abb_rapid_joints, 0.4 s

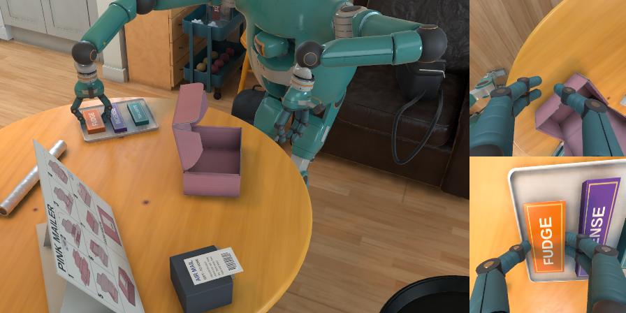R joints 102 57 -90 52 -77 75 46, 648 -347 27, 0 -1 -100, -87 49 0, 50, tips 0 -34 145, 12 32 147, -12 33 146. L joints 112 93 -83 122 -87 74 45, 472 284 160, 20 -3 -98, 96 -18 21, 19, tips 0 18 145, 12 -17 147, -12 -17 147. Torso joints 402. Base. Camera 1496 880 970, -64 -48 -60, -63 78 4
T_ROB_R: MoveAbsJ [102.2,57.0,-90.1,52.0,-77.5,74.6,45.5], vmax, fine, tool0;
T_ROB_R: g_MoveTo 49.6;
T_ROB_R: Set_thumb [0.0,-34.2,145.2];
T_ROB_R: Set_index [11.5,32.4,146.5];
T_ROB_R: Set_middle [-11.5,32.6,146.4];
T_ROB_L: MoveAbsJ [111.5,92.6,-83.0,122.4,-87.0,73.8,45.1], vmax, fine, tool0;
T_ROB_L: g_MoveTo 18.6;
T_ROB_L: Set_thumb [0.0,18.2,145.5];
T_ROB_L: Set_index [11.5,-17.4,146.9];
T_ROB_L: Set_middle [-11.5,-17.5,146.5];
Set_torso [402.2];
Set_base [0.0,0.0,0.0];

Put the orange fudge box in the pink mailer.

T_ROB_R: MoveAbsJ [107.5,63.1,-90.0,66.3,-78.2,77.7,58.3], vmax, fine, tool0;
T_ROB_R: g_MoveTo 34.6;
T_ROB_R: Set_thumb [0.0,-16.7,141.3];
T_ROB_R: Set_index [11.5,19.8,144.4];
T_ROB_R: Set_middle [-11.5,19.1,143.4];
T_ROB_L: g_MoveTo 18.5;
T_ROB_L: Set_thumb [0.0,18.0,145.5];
T_ROB_L: Set_index [11.5,-18.0,146.7];
T_ROB_L: Set_middle [-11.5,-17.6,146.4];
Set_base [0.0,0.1,0.0];
